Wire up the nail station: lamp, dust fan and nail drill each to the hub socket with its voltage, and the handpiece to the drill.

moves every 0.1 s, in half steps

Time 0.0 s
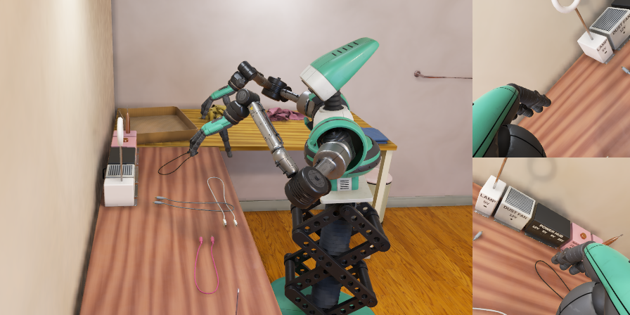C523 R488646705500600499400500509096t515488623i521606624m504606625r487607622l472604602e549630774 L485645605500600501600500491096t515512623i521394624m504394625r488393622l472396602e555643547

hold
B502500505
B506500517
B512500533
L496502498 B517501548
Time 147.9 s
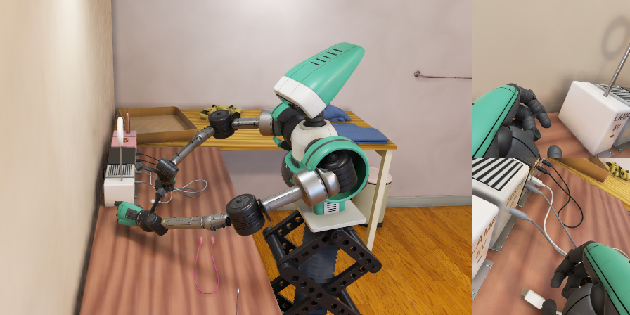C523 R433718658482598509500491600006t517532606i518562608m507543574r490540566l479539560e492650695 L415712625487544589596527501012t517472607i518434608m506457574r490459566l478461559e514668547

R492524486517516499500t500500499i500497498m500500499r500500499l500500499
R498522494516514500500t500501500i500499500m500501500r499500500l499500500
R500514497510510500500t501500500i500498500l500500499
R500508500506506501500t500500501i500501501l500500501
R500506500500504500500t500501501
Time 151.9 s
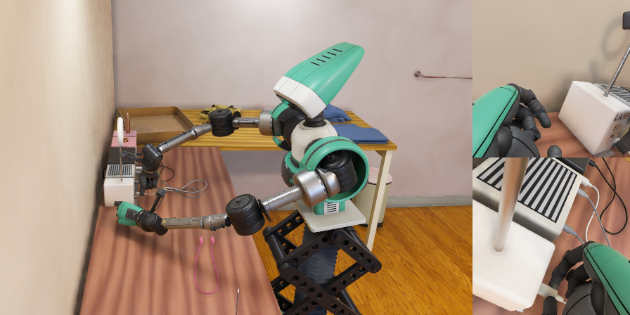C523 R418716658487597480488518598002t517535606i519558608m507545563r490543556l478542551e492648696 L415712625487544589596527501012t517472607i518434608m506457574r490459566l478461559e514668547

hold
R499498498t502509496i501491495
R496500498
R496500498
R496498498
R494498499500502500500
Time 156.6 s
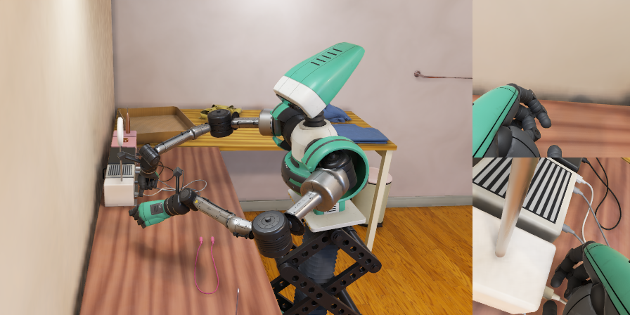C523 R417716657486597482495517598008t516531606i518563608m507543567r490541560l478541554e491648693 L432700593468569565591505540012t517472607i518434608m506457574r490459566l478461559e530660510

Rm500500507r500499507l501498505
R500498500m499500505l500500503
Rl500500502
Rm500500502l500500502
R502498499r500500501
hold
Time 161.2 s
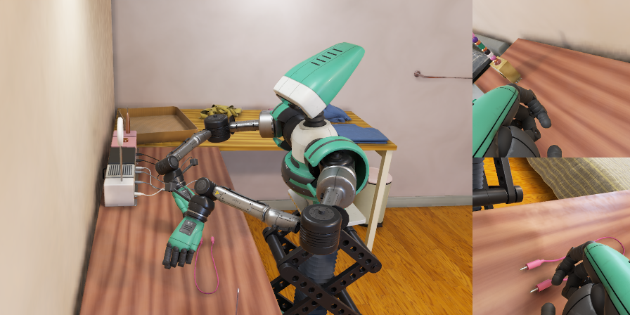C523 R475709600509598516574504433012t517528606i517566608m507543574r490540566l478539559e488650681 L465692515484598506534500594012t517472607i518434608m506457574r490459566l478461559e555642490

R527512463499436498500e492508415
R526514465499436498500e498506413
R524516466499436498500e503506414
R522520470500436497500e507506415
R517520476500438497500e511504423
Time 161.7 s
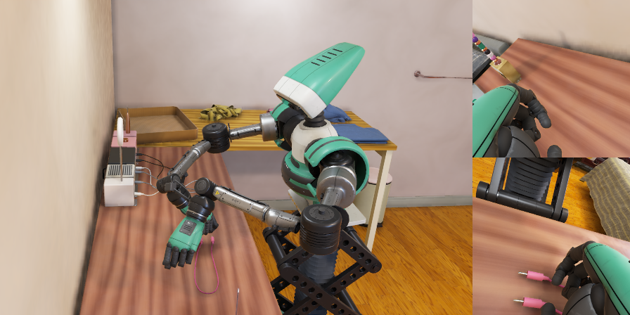C523 R481713592501598518599501485012t517528606i517566608m507543574r490540566l478539559e488652659 L465692515484598506534500594012t517472607i518434608m506457574r490459566l478461559e555642490

R512518486500444497500e512502434
R507514492500456497500
R505512496500470500500
R502506499500484500500
R500502500500494500500
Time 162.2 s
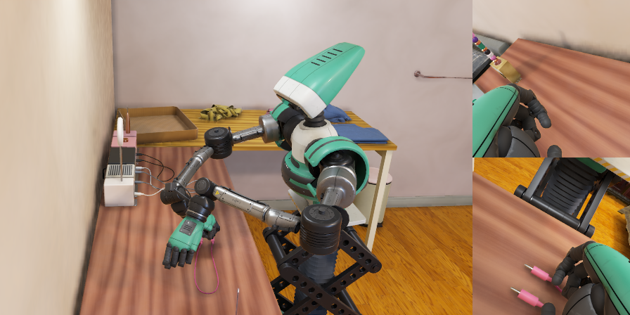C523 R482716590497598518599500515012t517528606i517566608m507543574r490540566l478539559e490652648 L465692515484598506534500594012t517472607i518434608m506457574r490459566l478461559e555642490

hold
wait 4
R501500502
hold
hold
hold
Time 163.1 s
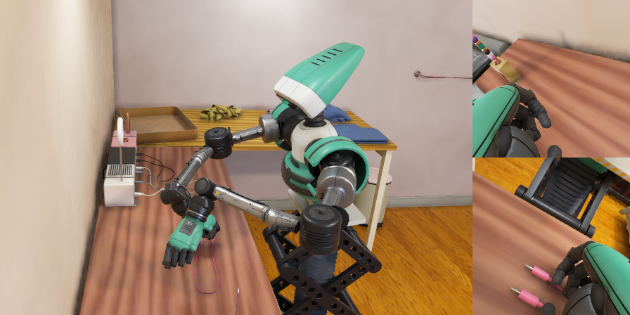C523 R482716590497598518599500515012t517528606i517566608m507543574r490540566l478539559e490652648 L465692515484598506534500594012t517472607i518434608m506457574r490459566l478461559e555642490

R497504505
R493508511500502500500
R491514515500504500500
R491520515500506500500
R495522509500506500500
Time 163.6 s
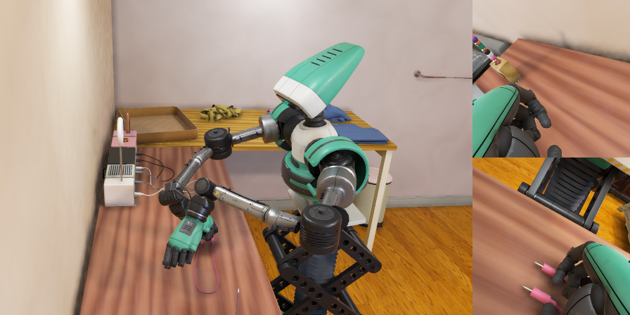C523 R481720593498598518599500512012t517528606i517566608m507543574r490540566l478539559e490654650 L465692515484598506534500594012t517472607i518434608m506457574r490459566l478461559e555642490

R498520504498506501500
R500514500
R500508500500502500500
R494506499
R489508499
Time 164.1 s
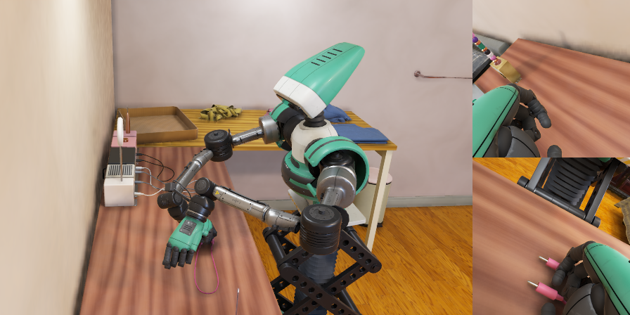C523 R480723593498598518600500510012t517528606i517566608m507543574r490540566l478539559e490656650 L465692515484598506534500594012t517472607i518434608m506457574r490459566l478461559e555642490

R486508498
R487508500
R490508500
R494506499
hold
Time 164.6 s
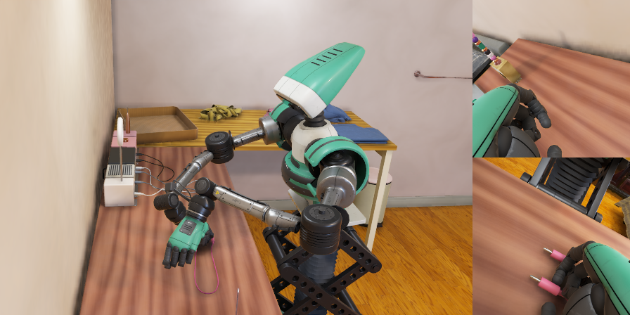C523 R477725593498598518600500510012t517528606i517566608m507543574r490540566l478539559e491656647 L465691515484598506534500594012t517472607i518434608m506457574r490459566l478461559e555642490

hold
Rt500502500i500497500
Rt500504500i500495500
hold
Ri500495501
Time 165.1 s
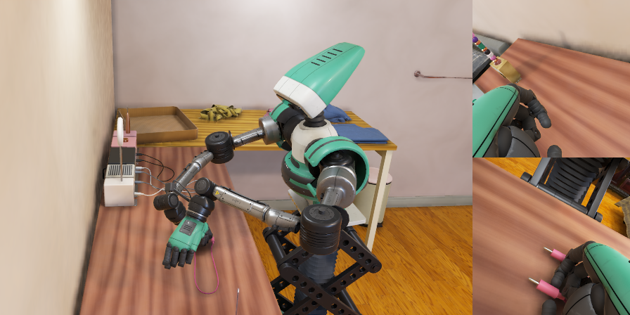C523 R477725593498598518600500510007t517531606i518562607m507543574r490540566l478539559e492656647 L465692515484598506534500594012t517472607i518434608m506457574r490459566l478461559e555642490

R500502500t500502501i500496501
Rt500502501i500495501
Rt500502500i500495500
Rt500503500i501495500
Rt500499500i500499500
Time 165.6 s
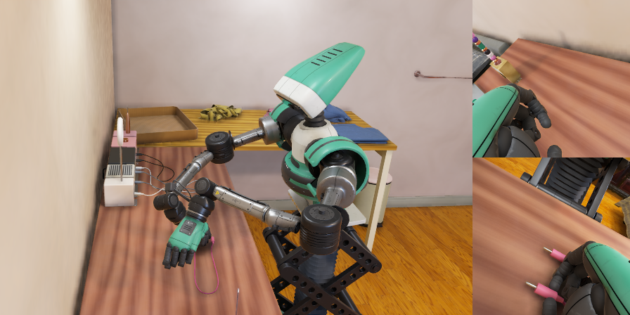C523 R477725592498598518600500510002t517534606i519557608m507543574r490540566l478539559e492656647 L465691515484598506534500594012t517472607i518434608m506457574r490459566l478461559e555642490

Rt500501499i500498499m500500499r500500499
Rt501504498i501496497m500500497r500500497l501500497
Rt501506497i501495497
Rt501505498m500500497r500500497
Rt501505498i501494498m500500497r500500497l501500498
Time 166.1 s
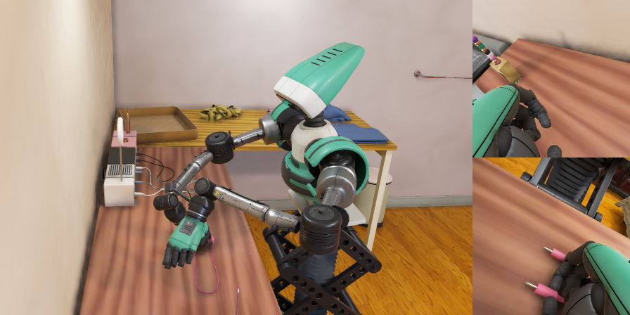C523 R477725592498598518600500510000t518535605i519556607m507543571r490540563l479539556e492656647 L465692515484598506534500594012t517472607i518434608m506457574r490459566l478461559e555642490

Rm500500497r500500497l500500498
Rt500505498m500500497r500500497l500500498
Rm500500497r500500497l500500498
hold
Rm500500497r500501498l500501498
hold
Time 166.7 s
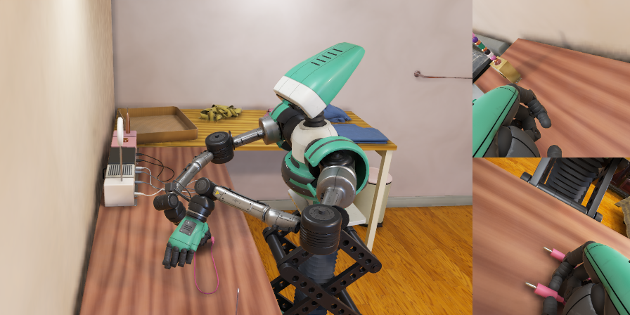C523 R477725592498598518600500510000t518535606i519556607m507543565r491540558l479540553e492656647 L465691515484598506534500594012t517472607i518434608m506457574r490459566l478461559e555642490

hold
R500496503t501507497i501493497m500501498r499501499l500501499
R500488503i501492496
R499474506t501509496r499501499l500501499
R497464510499502498500t501506497i501494497m500501499r500501499e489478521
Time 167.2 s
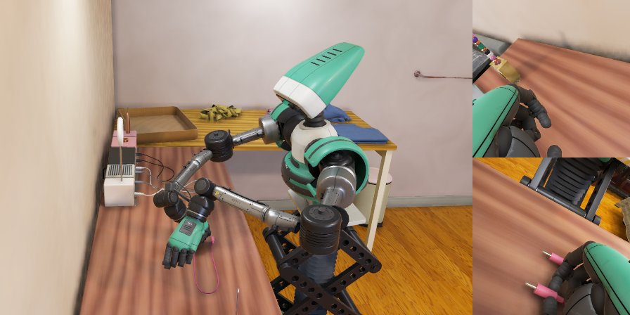C523 R477721593498598518600500510000t518535606i519555608m507544563r490541557l478542551e491655648 L465692515484598506534500594012t517472607i518434608m506457574r490459566l478461559e555642490

R495456522500514500500t501504499i501496499r500502499
R493454533500530500500m500500501
R491456543500548500500i501496498r500501500
R488462550500560500500t500505498i501495497r500500501
R486468554499566498500l500500501e499490608
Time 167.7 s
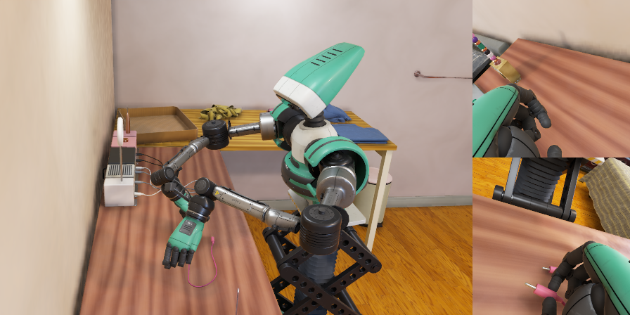C523 R475711603504598517596501473001t518534607i519556608m507545564r490543557l478542551e487651667 L465692515484598506535500594012t517472607i518434608m506457574r490459566l478461559e555642490

R488472556499566498500t500504498e505488610
R486476557500566500500t501505498e515490610
R487480558500566500500t501504498e524492608
R486480560500566500500e535490605
R489482560500566500500e541490600
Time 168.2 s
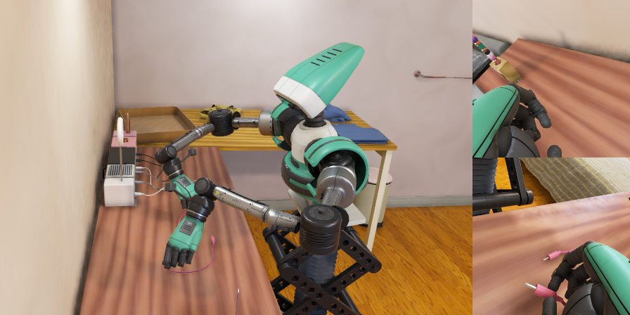C523 R471705618513599511564501423001t518534606i519556608m507545564r490543557l478542552e492648695 L465691515484598506535500594012t517472607i518434608m506457574r490459566l478461559e555642490

R489486560500566500500e548488597
R487488561499566498500t501505498e555488592
R487488561499566498500t501506497i501495497e560486585
R488490563500566500500t501507497i501494496r500500499l501500499e562480579
R488490563500566500500i501493496m500500499e568482574
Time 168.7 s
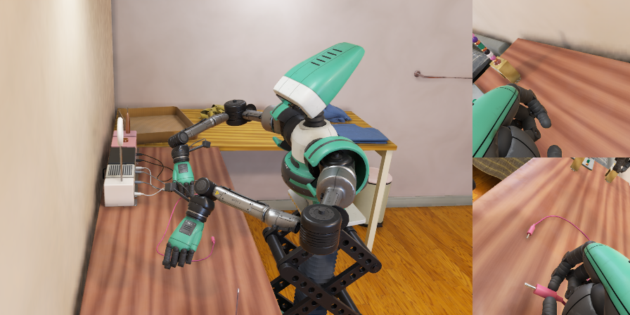C523 R468702634517599502508500400001t518534606i519555608m507545564r490543557l478542552e506644718 L465692515484598506534500594012t517472607i518434608m506457574r490459566l478461559e555642490

R487490561500566500500t501508496i501492495e573486567
R487490561501566502500t501509496e574484559
R488492563501566502500e572480550
R490492561500566500500
R490492561500566500500
